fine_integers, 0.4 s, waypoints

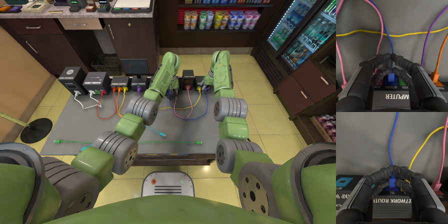R 668 -263 42, 4 3 -100, -9 100 2, 0, tips 19 -2 146, 18 7 147, -18 13 146, -18 -13 145. L 619 -16 43, -8 0 -100, -1 100 0, 0, tips 18 2 147, 18 -9 148, -18 -9 146, -18 8 146. Base. Head 0 58. Camera 104 -2 678, 53 0 -85, 0 -100 0
66820,-26343,4235,-1439,30925,415,0,1884,-239,14611,1842,677,14669,-1842,1274,14556,-1842,-1276,14526,61868,-1644,4315,224,-30614,-46,0,1816,231,14725,1842,-911,14818,-1842,-933,14551,-1842,777,14615,0,0,0,2,10124

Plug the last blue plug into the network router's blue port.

66964,-26317,4482,-1461,30898,418,2548,1856,-2007,14630,1842,2119,14658,-1842,2005,14694,-1842,-1987,14691,62011,-1649,4385,218,-30619,-47,2120,1818,1831,14691,1842,-1885,14688,-1842,-1909,14657,-1842,1929,14688,-2,-1,1,-27,10112
